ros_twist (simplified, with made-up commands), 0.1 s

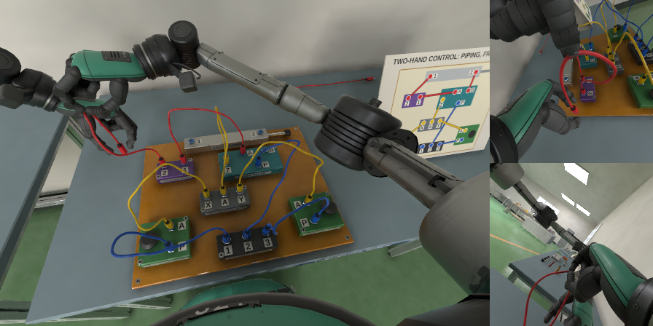R 456 206 1061, -20 68 -71, -20 68 70, 0, tips 18 39 107, 19 52 108, 7 45 63, -10 43 56, -22 42 51. L 493 208 927, -29 -7 -95, -38 92 5, 29, tips 15 -25 125, 24 -69 125, 6 -69 125, -10 -40 66, -21 -39 60. Base. Head -11 49. Camera 117 -15 1315, 57 -13 -81, -20 -98 2

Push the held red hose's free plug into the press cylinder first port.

right_twist: {linear: {x: 0.000, y: 0.000, z: 0.000}, angular: {x: 0.00, y: 0.00, z: 0.00}}
right_gripper: {position: 0.000}
right_thumb: {thumb_x: 0.000, thumb_y: 0.000, thumb_z: 0.000}
right_index: {index_x: 0.000, index_y: 0.000, index_z: 0.000}
right_middle: {middle_x: 0.000, middle_y: 0.000, middle_z: 0.000}
right_ring: {ring_x: 0.000, ring_y: 0.000, ring_z: 0.000}
right_little: {little_x: 0.000, little_y: 0.000, little_z: 0.000}
left_twist: {linear: {x: -0.004, y: -0.028, z: 0.005}, angular: {x: 0.00, y: 0.00, z: 0.00}}
left_gripper: {position: 0.026}
left_thumb: {thumb_x: -0.001, thumb_y: -0.030, thumb_z: 0.000}
left_index: {index_x: 0.003, index_y: 0.035, index_z: 0.000}
left_middle: {middle_x: 0.000, middle_y: 0.029, middle_z: 0.000}
left_ring: {ring_x: 0.000, ring_y: 0.000, ring_z: 0.000}
left_little: {little_x: 0.000, little_y: 0.000, little_z: 0.000}
cmd_vel: {linear: {x: 0.000, y: 0.000}, angular: {z: 0.00}}
head: {pan: 0.00, tilt: 0.00}
